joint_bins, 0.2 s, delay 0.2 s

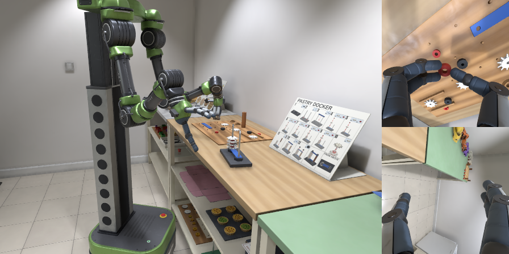R joints 35 9 121 0 -106 -1, 533 -537 227, 73 -50 -45, 38 -25 89, 126, tips 0 -75 146, 12 74 147, -12 74 147. L joints -10 7 109 -44 -111 -105, 492 223 89, 0 0 -100, 11 99 0, 14, tips 0 16 129, 12 -14 131, -12 -14 131. Torso joints 676. Base. Camera 691 -1395 482, -22 94 -26, 97 23 1

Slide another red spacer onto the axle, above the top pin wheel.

128 128 128 128 128 128 255 128 128 128 128 128 128 128 128 128 114 143 113 128 131 122 0 128 128 128 128 128 128 128 128 128 128 128 128 128
